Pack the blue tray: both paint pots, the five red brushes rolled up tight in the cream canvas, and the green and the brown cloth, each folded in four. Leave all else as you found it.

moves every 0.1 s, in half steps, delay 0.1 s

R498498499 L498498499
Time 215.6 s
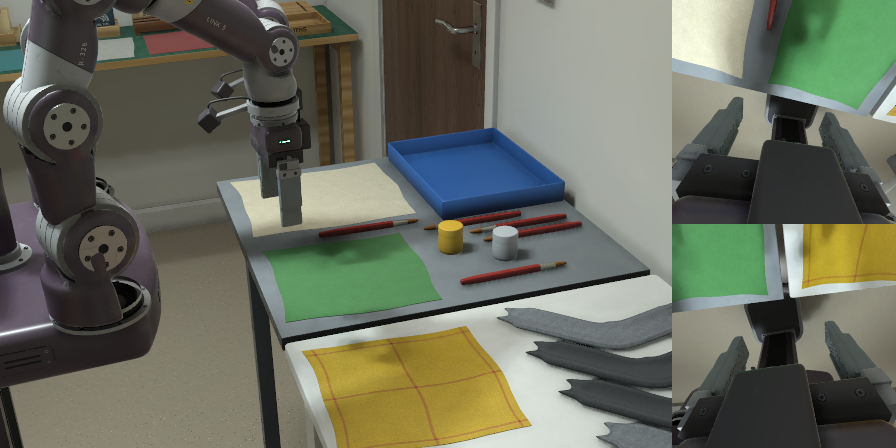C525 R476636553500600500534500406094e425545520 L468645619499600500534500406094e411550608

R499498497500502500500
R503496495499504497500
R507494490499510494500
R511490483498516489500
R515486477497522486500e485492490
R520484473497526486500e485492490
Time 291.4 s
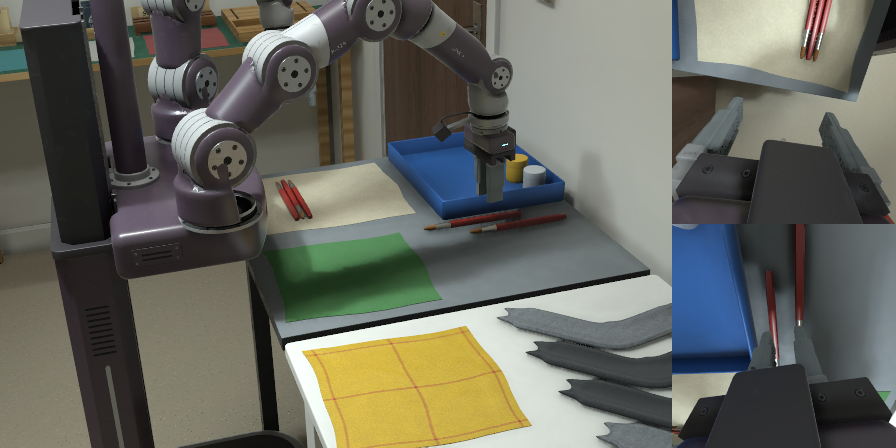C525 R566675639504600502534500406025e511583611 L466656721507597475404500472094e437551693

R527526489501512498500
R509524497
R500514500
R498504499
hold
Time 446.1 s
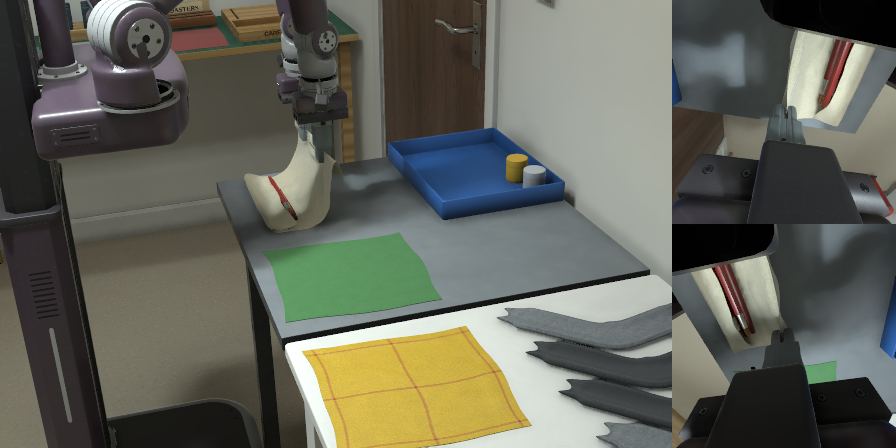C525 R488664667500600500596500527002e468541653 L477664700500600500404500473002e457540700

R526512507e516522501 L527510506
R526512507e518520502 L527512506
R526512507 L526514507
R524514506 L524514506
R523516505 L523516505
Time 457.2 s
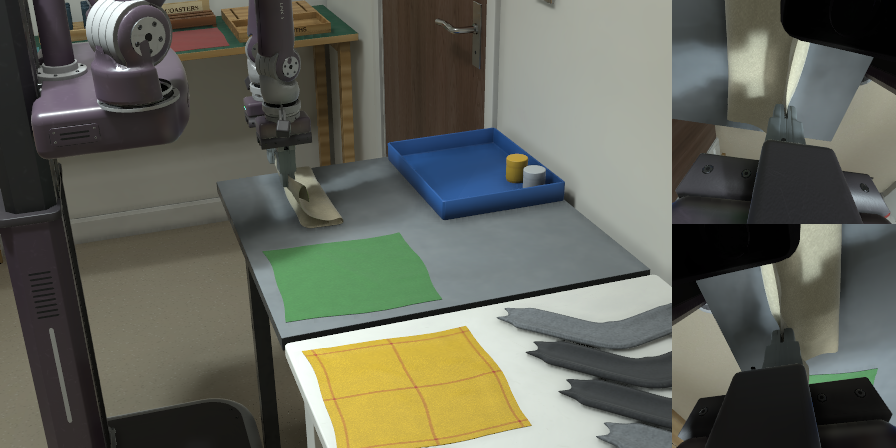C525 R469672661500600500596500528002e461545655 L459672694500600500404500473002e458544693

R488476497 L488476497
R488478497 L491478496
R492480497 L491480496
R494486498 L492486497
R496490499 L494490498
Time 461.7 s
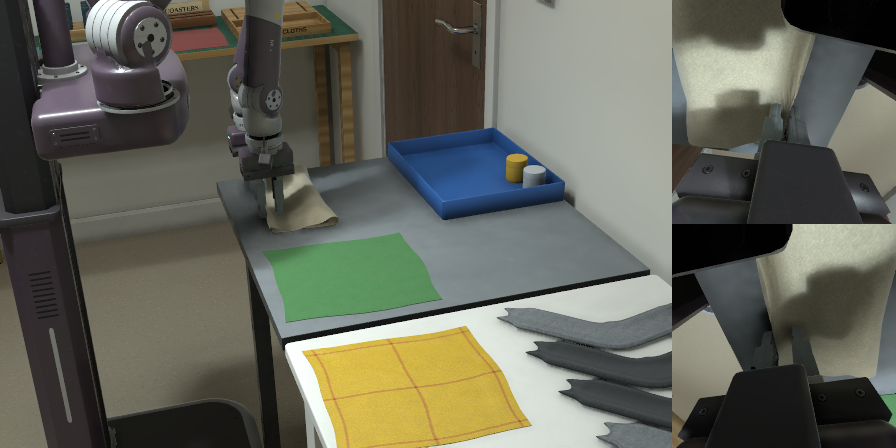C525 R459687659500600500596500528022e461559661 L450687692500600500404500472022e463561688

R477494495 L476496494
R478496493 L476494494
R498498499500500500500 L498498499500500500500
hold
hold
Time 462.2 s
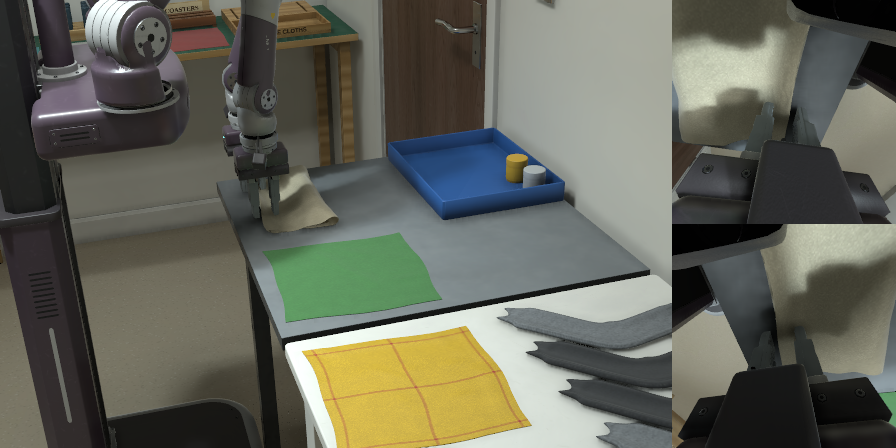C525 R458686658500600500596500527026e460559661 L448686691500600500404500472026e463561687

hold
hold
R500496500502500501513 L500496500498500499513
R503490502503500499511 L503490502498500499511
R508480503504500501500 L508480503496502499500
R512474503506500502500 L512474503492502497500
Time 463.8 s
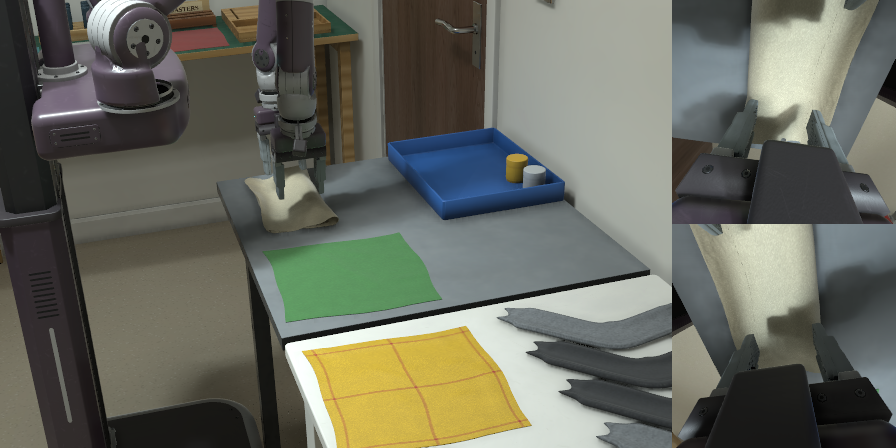C525 R476679664496599512596500527066e473552654 L466679695503599488404500473061e463552701

R522502507 L521502504498500499500
R512500503501500498503 L514502504
R504500501
hold
hold
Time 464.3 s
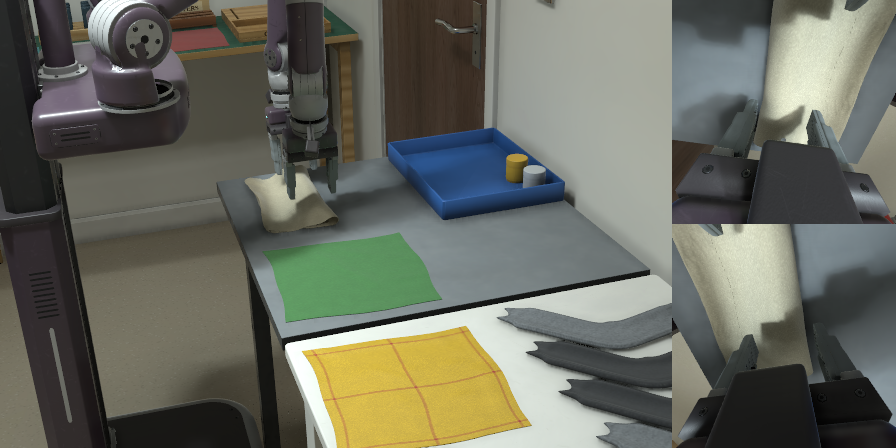C525 R480680665497599512596500527069e475553654 L470680696504599487404500473061e464553702

R497498501
hold
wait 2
R498502499 L498502499
R498506499 L498504499
R498510499 L498510499
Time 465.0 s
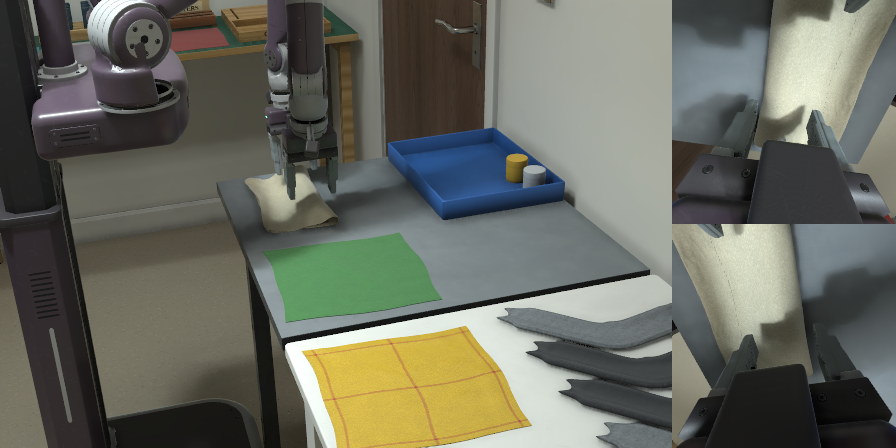C525 R480680665497599512596500527069e475553654 L470680695504599487404500473061e464553702

R498514499 L500516500
R497520498 L500520500
R498522499500502500500 L499522502502498501500
R498522499 L500522500
R497518501 L500518500500500500500
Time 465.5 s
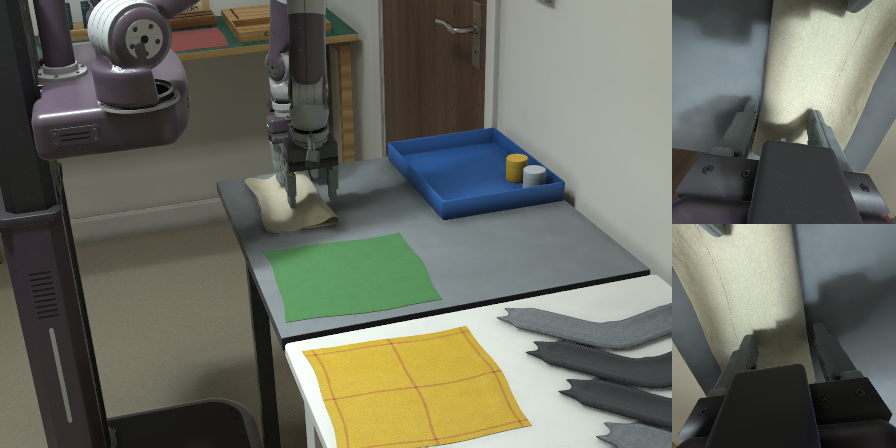C525 R480686665497599512596500527069e476559655 L470686696503599488404500472061e466559702

R497512501 L498512499
R498506499 L497506501
R498502499 L498502499
R498500499 L498500499
hold
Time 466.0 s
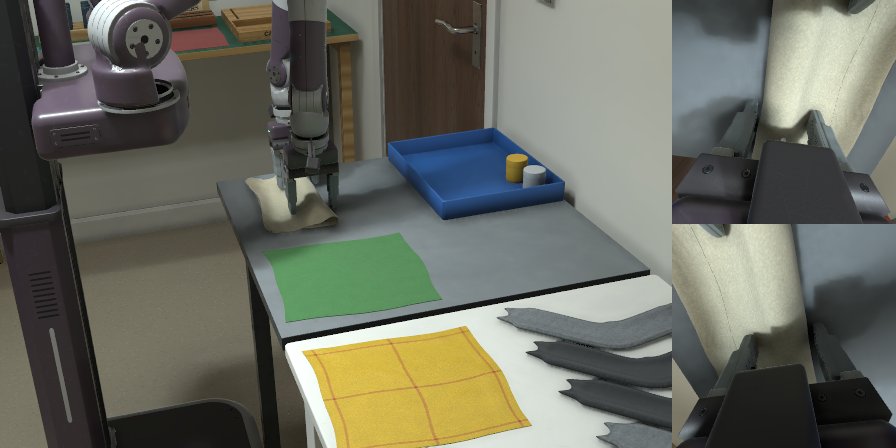C525 R480688665497599512596500527069e477561655 L471688696503599488404500473061e466561702

hold
hold
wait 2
L498500499
R498500499
R498502499 L498502499
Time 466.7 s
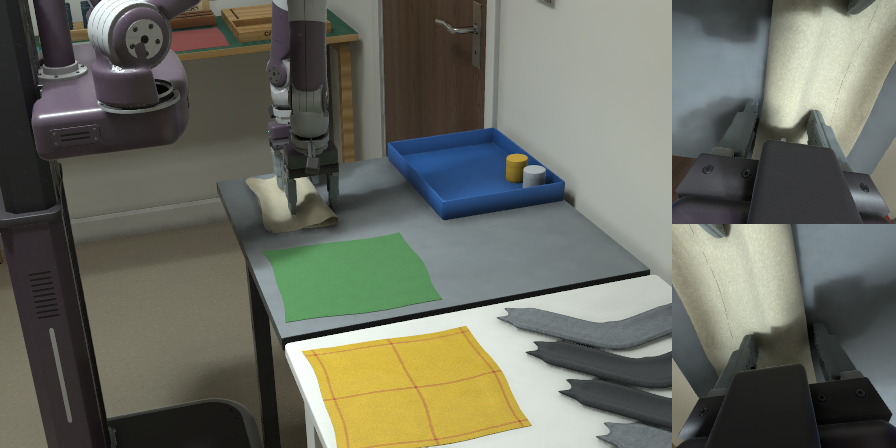C525 R480688665497599512596500527069e477561655 L471688696503599488404500473061e466561702

hold
R497502501 L497502501
R497502501500500500497 L498502499500500500497
R498500499
R500500500500500500497 L500502500500500500497
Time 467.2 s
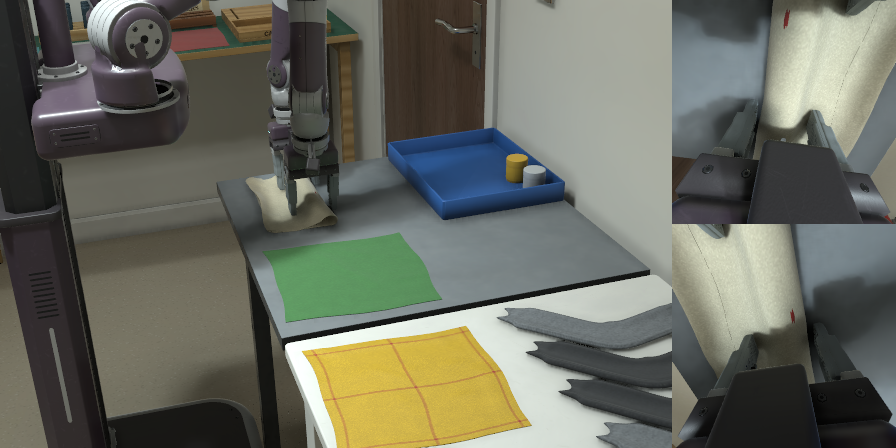C525 R480688665497599512596500527066e477561655 L470688695503599488404499473058e467561702

R502500501500500500497 L502500501
R502500501 L503500502501500498497
R503500499500500500497 L504502501
R504500501 L503500499498500499497
R503500502501500498497 L503500499
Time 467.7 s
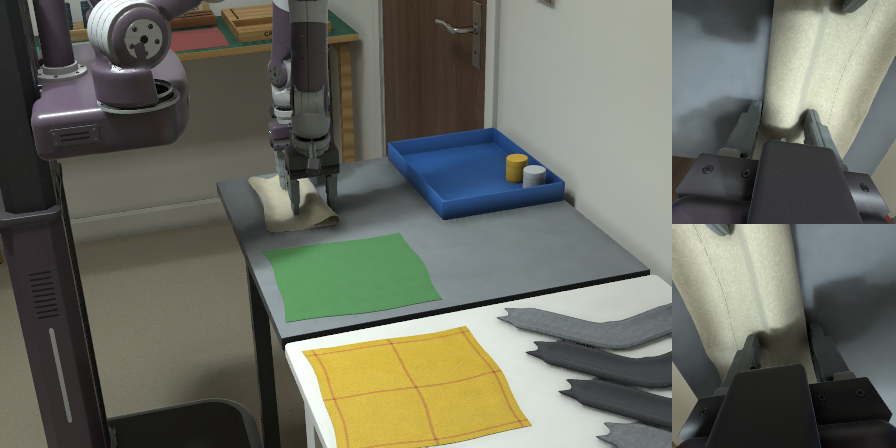C525 R480688665496599512596501527060e477561655 L471688696503599488404499473050e467561702

R503500502 L504500501501500498497
R503500502500500500497 L504500501501500498500
L503502499500500500497
R502500501501500498497 L503500499
L500500500499500497497
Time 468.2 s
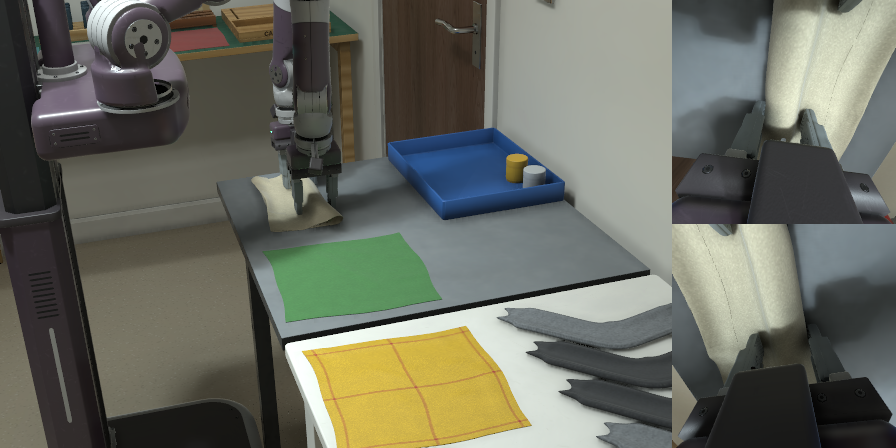C525 R481688665496599512596501526052e478561655 L471688696502599488404499473045e467561702

R502500501501500498497 L500500500
R500500500 L500500500500500500497
R500500500500500500497 L500502500500500500500
L500500500500500500497
R500500500500498500497
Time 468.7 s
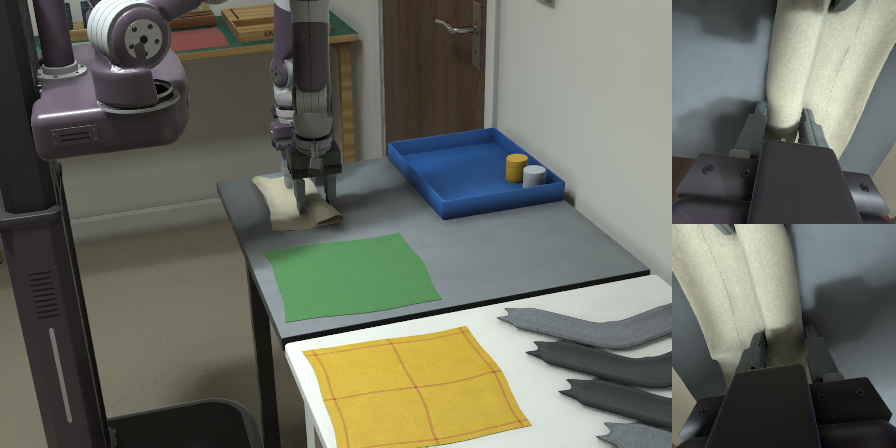C525 R481688665496599512596500526047e478561655 L472688696503599488404499473038e467561703

hold
R500500500501500498497
hold
R500500500500500500497 L498502499
hold
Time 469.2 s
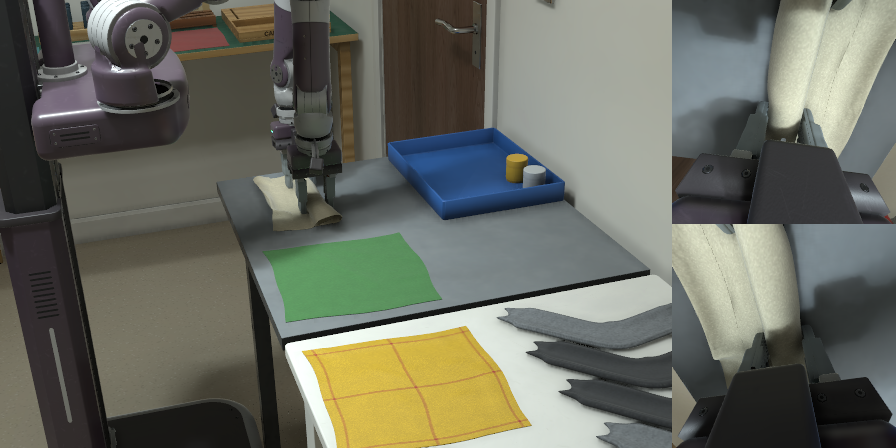C525 R481688665496599512596500527040e478561655 L472688696503599488404499473038e467561703

R498500499500500500497 L498500499
hold
hold
R497502501501500498497 L498500499501500498497
hold
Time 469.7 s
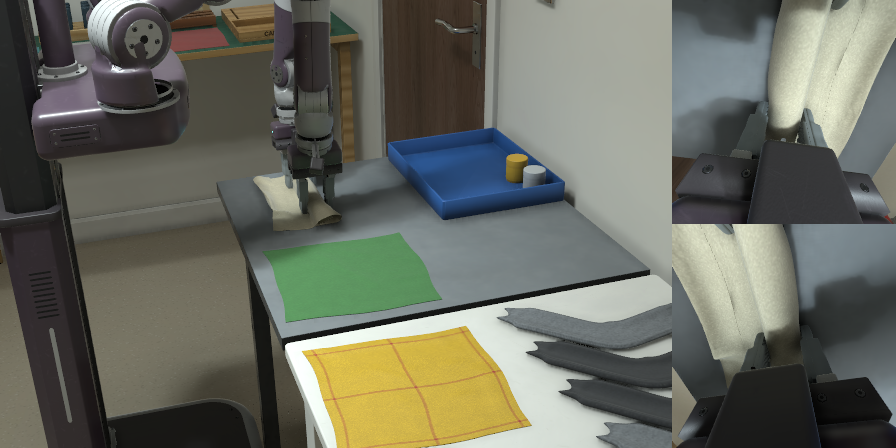C525 R481688665496599512596501526038e478561655 L472688696503599488404499472038e467561702

R498500499500500500497 L498502499500500500497
hold
L498500499498500499497
hold
R500500500501500498497
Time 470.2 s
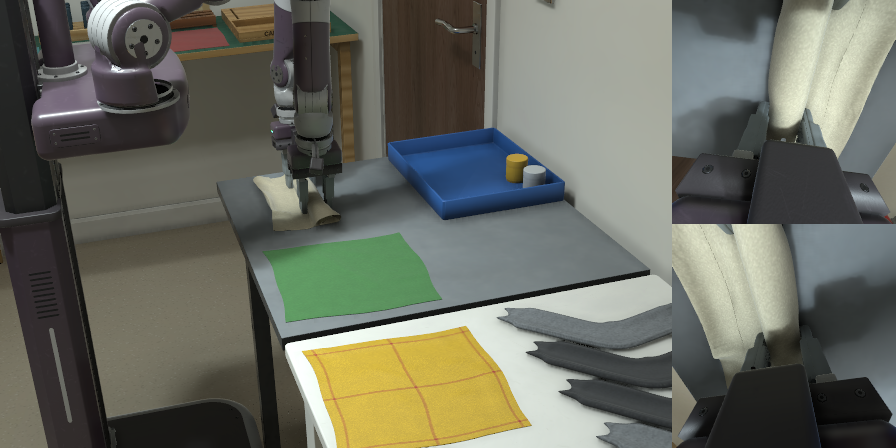C525 R481688665496599512596501526037e478561655 L472688696503599487404500472036e467561703

hold
hold
hold
hold
hold
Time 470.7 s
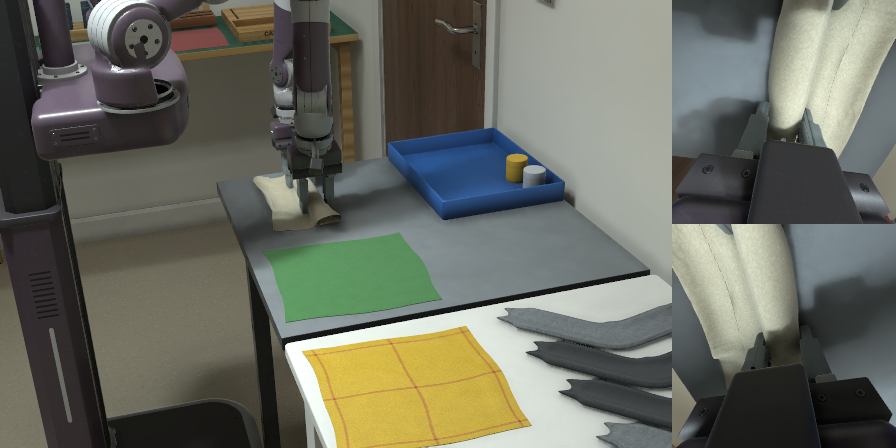C525 R481688665497599513596500526037e478561655 L472688696503599487404500472036e467561703

hold
Le488502497
hold
Le481502497
Le481502497
Le481502497
Le481502497
Le481502497
Le481502497
Le481502497
hold
R499500502501498503500 L498500499501500503500
R499498502499498504500 L498498499499500504500
R501496503499500509500 L501496498498502506500e495502504
R498494503498500511497e507500497 L501496498496502509500e494502506
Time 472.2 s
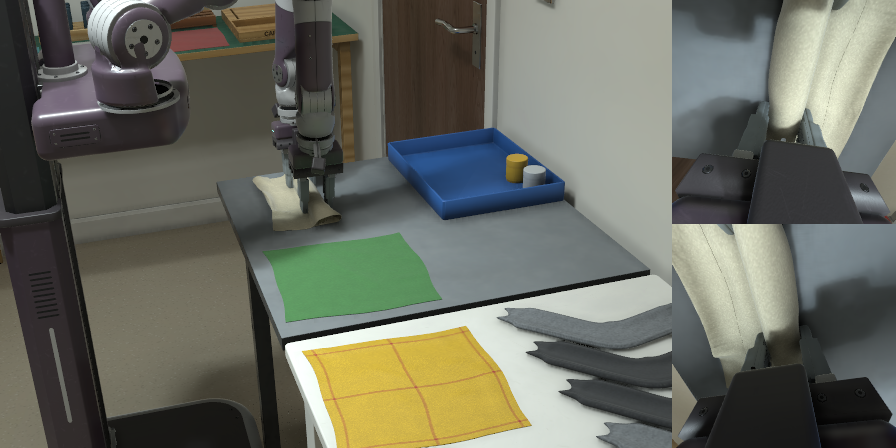C525 R481688666493599512596504527037e479561655 L472688696500599487404496473036e467561703

R497494505498500513500 L503494495494500513500
R498494503496500517500 L498494496494500517500
R498494499495500518500 L495494497494500517500
R499494497495500518497 L494496501495500518500
R499494497495500518500 L494496501495500518500
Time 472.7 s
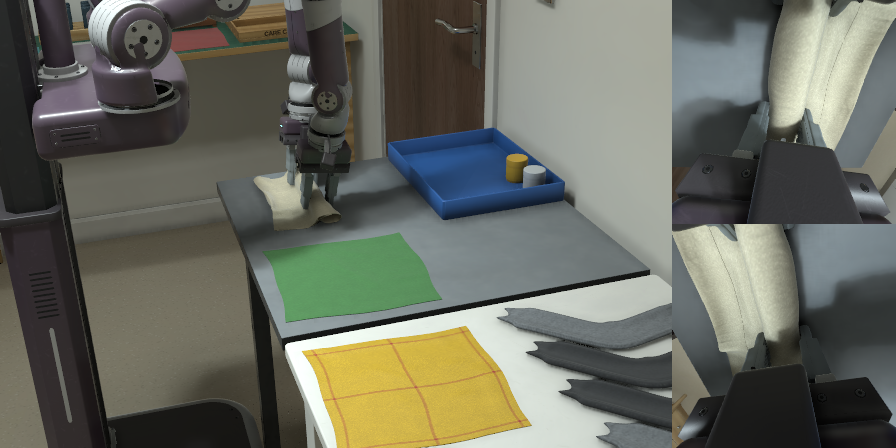C525 R481687666478597508594519527036e481562654 L472687696486597482405482474036e468562705

R499494497494500517500 L494494501497500519500
R498494499494500517500 L496494499495500518500
R498496499495500518497 L498494499495500518497
R498496499495500518497 L498494499495500518497
R498496499495500518500 L497494501495500518500
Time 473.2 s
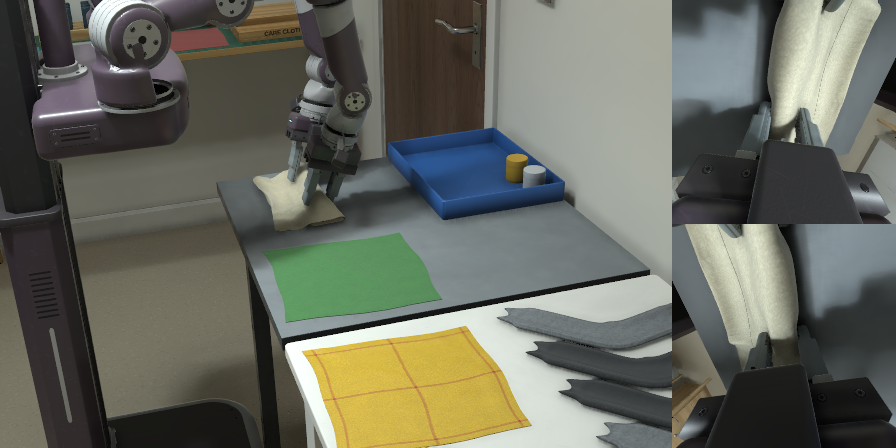C525 R481686666462593503590536526031e483566652 L472686696470593478410465475030e469565707

R497494501495500516500 L498496499496500517500
L498498499
hold
hold
hold
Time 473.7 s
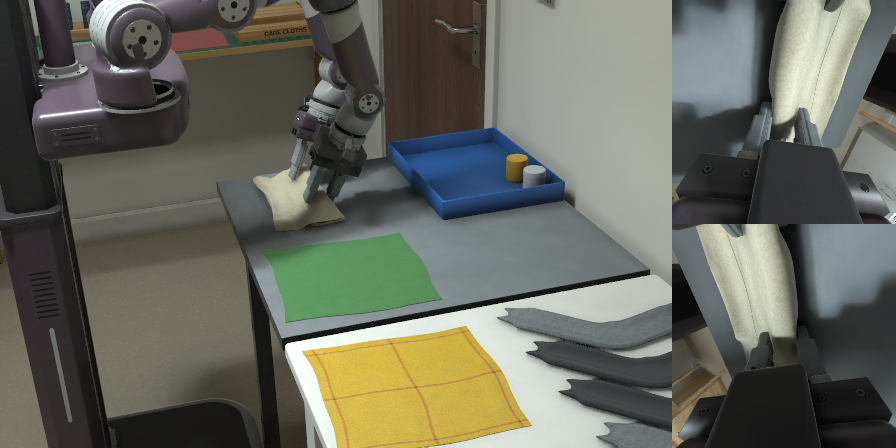C525 R481685666456590501587542525031e483569652 L472685696463590477413458475030e469568707

hold
hold
hold
R498498499
hold
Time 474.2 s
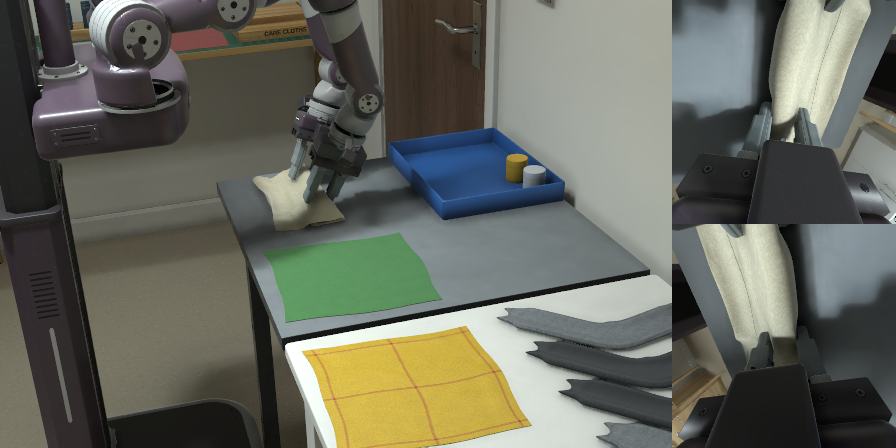C525 R481685666456590501587542525031e483569652 L472685696463590477413458475030e469568707

R498498499500500500506 L497498501500500500506
R496498499499500497500 L496496499501500498500
R492496497502500494510 L492496497502500494517
R489496498505500489500 L489496495502500489500
R489498498505500484505 L489498495503500485504
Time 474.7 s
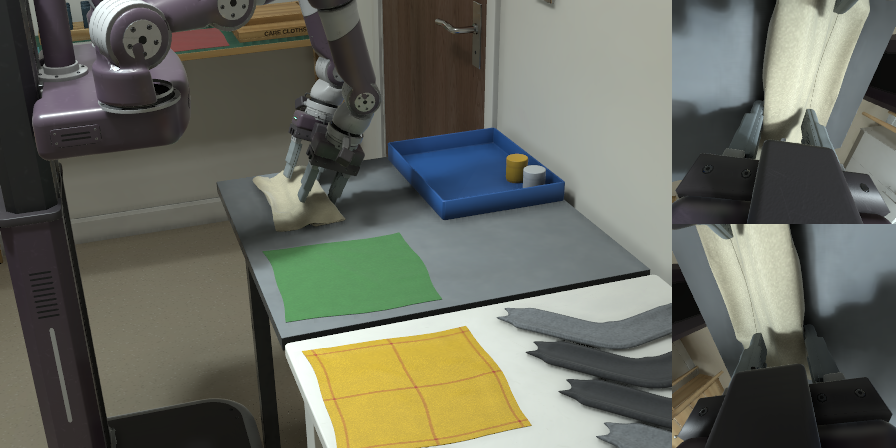C525 R480685665460592502589538526047e483566652 L471685696467592478411462475047e469566707

R492500497504500483500 L492500497504500483500
R494500498505500482505 L496502499505500482504
R496502499506500480500 L496504499506500480500
R497502498506500480500 L497502501504500479500
R498504499505500482500 L498502499504500479500
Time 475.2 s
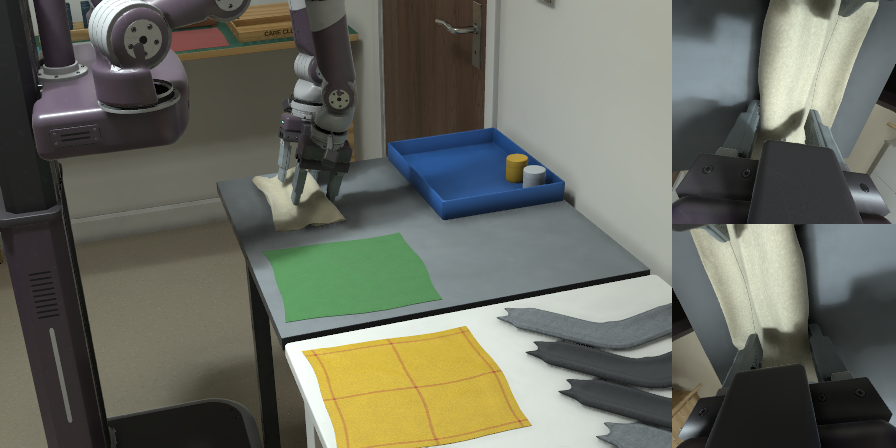C525 R479686665476597507594522527057e480561654 L470686695483597481406478474055e467561705

R500504500505500482500 L498504499505500482500
R500504500505500482500 L500506500505500482500
R498504499505500482500 L500504500505500482500
R500504500505500484500 L500502500505500484500
R499502497504500486500 L497502501504500486500
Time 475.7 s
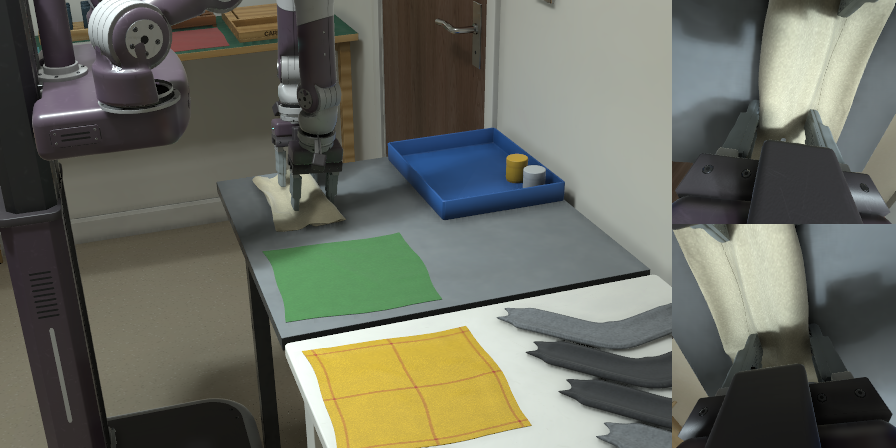C525 R480687666491599511596506527057e478560655 L470687695498599486404494473055e465560703

R498502496502500489500 L497502501504500491500
R497500498502500494500 L496502499502500494500
hold
hold
R498500499
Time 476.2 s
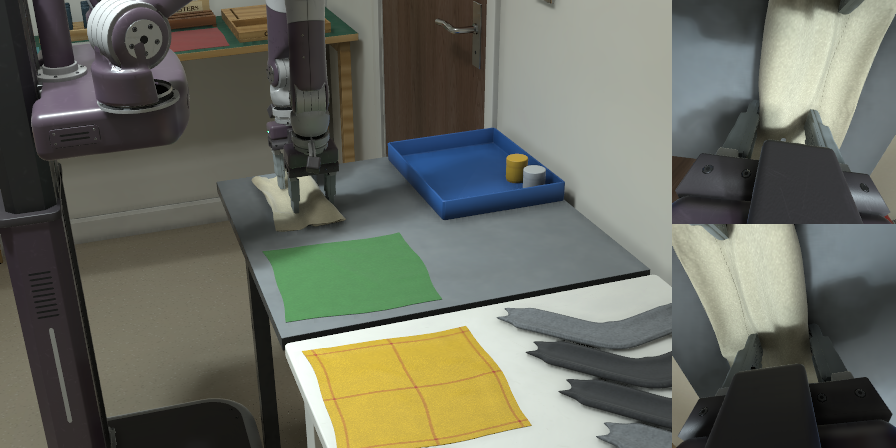C525 R480687665496599513596500527057e475561654 L470688695503599487404500473055e461561702

hold
hold
hold
hold
hold
